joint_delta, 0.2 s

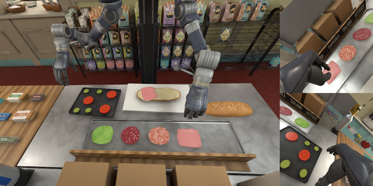R joints 95 52 -61 111 57 -88 1, 400 -434 156, 0 0 -100, 100 -9 0, 96, tips 15 -12 123, 21 106 124, 4 106 125, -13 107 122, -28 104 102. L joints 27 51 -42 80 35 -80 1, 618 170 123, 1 -1 -100, -94 33 -1, 0, tips 14 -35 124, 19 -54 127, 6 -44 73, -10 -40 65, -22 -39 59. Torso joints 536. Base. Camera 941 6 617, -67 -7 -74, -5 100 -5

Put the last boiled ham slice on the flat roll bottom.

L477510508420455550544502t500500500i499495499m500500500r500500501l501500501 B500500500
